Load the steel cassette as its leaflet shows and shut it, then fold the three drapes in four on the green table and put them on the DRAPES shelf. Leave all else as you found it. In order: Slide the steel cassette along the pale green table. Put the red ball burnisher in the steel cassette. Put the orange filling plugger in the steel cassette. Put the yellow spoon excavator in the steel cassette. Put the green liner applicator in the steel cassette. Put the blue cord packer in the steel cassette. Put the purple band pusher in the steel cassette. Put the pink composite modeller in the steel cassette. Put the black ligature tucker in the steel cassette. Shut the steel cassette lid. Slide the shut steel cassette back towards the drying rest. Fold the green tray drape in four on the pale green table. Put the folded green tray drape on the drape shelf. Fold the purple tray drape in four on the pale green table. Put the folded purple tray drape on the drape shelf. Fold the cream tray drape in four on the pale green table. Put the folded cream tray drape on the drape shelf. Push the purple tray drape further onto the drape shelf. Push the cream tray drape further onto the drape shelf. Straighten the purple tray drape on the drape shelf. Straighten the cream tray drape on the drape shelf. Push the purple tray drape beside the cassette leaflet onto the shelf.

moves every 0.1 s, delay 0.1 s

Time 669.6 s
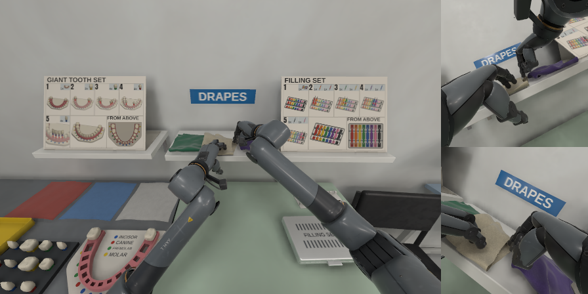C530 R516575398470584545486449585000t524543581i523546624m506544575r487540567e583591293 L498585376535569564494570428074t517499624i528408625m506408625r487460566e434620271 E500530

R501504498i500501500 L500504498
R500504499t500501499 L500504499
R500504500 L500504500
R500504500i500501500 L500504500
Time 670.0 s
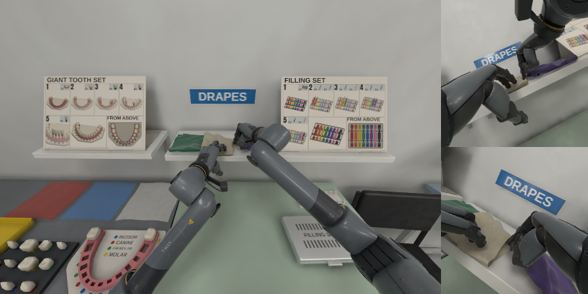C530 R516577398469583546487448585000t524543581i523547624m506544575r487540567e584592291 L498587376534569564494570428075t517499624i528408625m506408625r487460566e434621270 E500530

R500504500 L500504500
L500503500
R500502500 L500502500
L500503500
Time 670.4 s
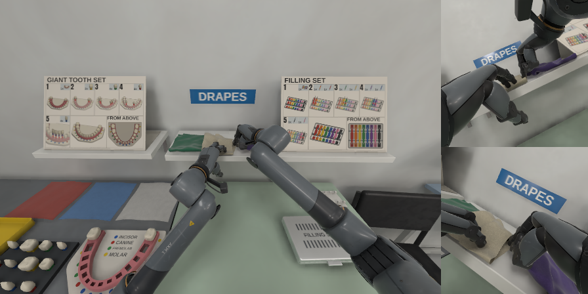C530 R516578398469583546487448584000t524543581i523547624m506544575r487540567e584593291 L498588376534569564494570429075t517499624i528408625m506406625r487460566e434621269 E500530

L500503500500500500500
R500501500 L500503500
R500500500t499501500 L500500501m500503500
L500499501m500504500
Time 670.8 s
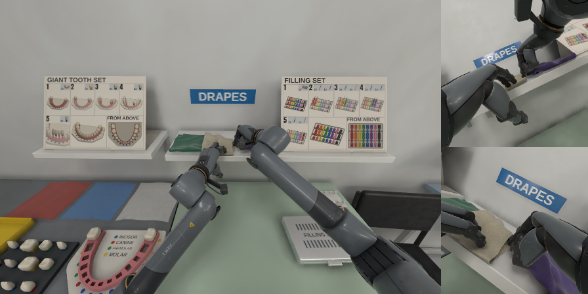C530 R516579398469583546487448585000t524543581i523547624m506544575r487540567e584593291 L498588376534568565494570429076t517499624i528408625m506405624r487460566e434622269 E500530

hold
Lm500504500
Lm500504500
Lm500504500
R500500501499501500500 Lm500504500
R500500502497502500500
